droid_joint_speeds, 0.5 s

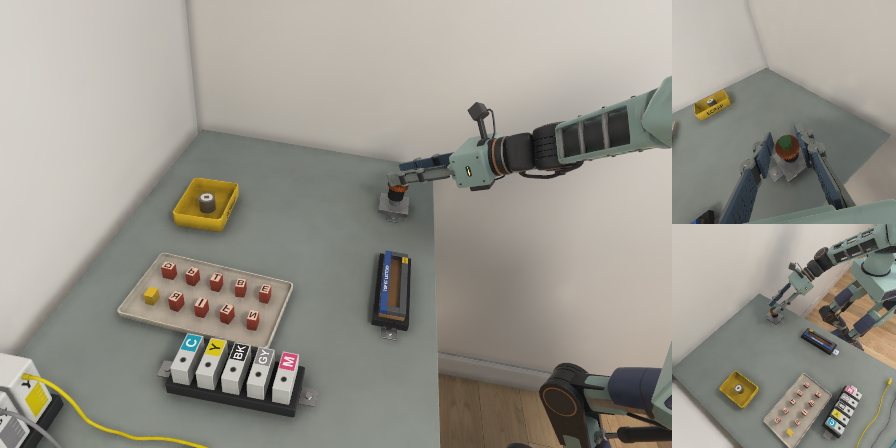R joints -65 50 -71 131 143 46 67, 615 71 887, 83 10 -55, 12 -99 0, 39. Torso joints 244. Base. Camera 254 765 1364, 46 -63 -63, -75 -65 10

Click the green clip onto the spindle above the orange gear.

[-0.04, -0.07, -0.05, 0.03, -0.05, -0.03, 0.00, 0.50, 0.000, 0.000, 0.000, 0.000]
